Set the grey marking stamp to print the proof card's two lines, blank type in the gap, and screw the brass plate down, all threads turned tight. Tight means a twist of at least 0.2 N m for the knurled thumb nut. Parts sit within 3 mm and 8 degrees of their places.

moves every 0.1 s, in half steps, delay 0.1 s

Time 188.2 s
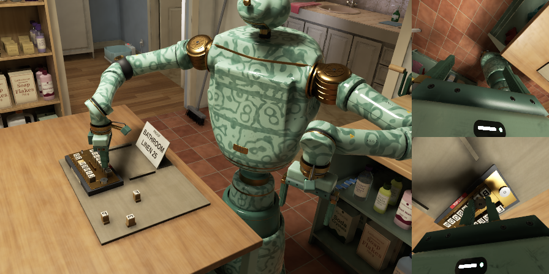C529 R417682525500600500526500403025e427618598 L571658436500600501417500556110e642607450

R421498583500414500500
R423500582499416503500
R426500579498420501500
R435500569500428500500
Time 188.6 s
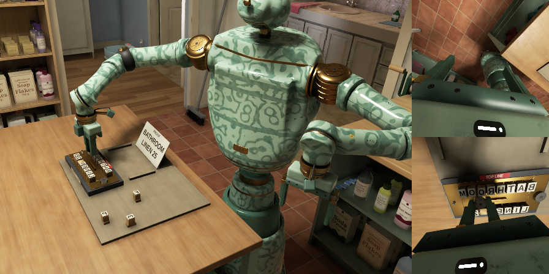C529 R400682543500600500578500437025e428613609 L571658436500600501417500556110e642607450

R453508549501448502500
R471514531501466502500
R488510513500484500500
R495502504500494500500
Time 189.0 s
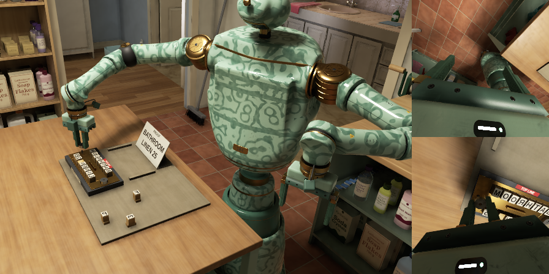C529 R391684552500600500594500467025e429612611 L571658436501600501417500556110e642607450

hold
hold
R502506499
R501512497
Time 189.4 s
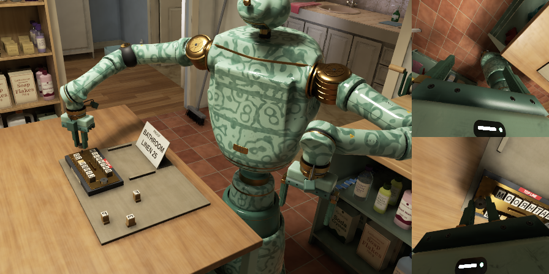C529 R390685552500600500595500468025e429612611 L571658436501600501417500556110e642607450

R500512500
R500510500
R501510502
R501510502
